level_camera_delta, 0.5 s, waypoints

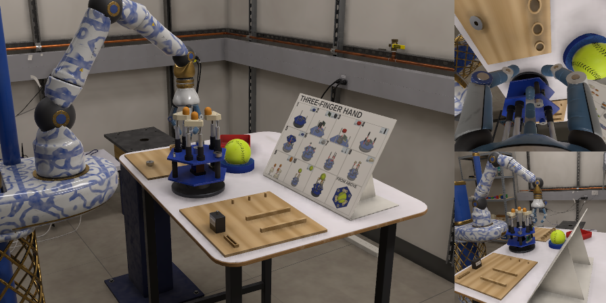R -138 508 1778, 3 100 -9, 96 -5 -26, 43, tips 0 -30 147, 25 15 146, -26 15 146. Base. Camera 650, 0 31 95, 100 1 0

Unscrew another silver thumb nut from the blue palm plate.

R545468444499535501501t500500500i500500500m500500500
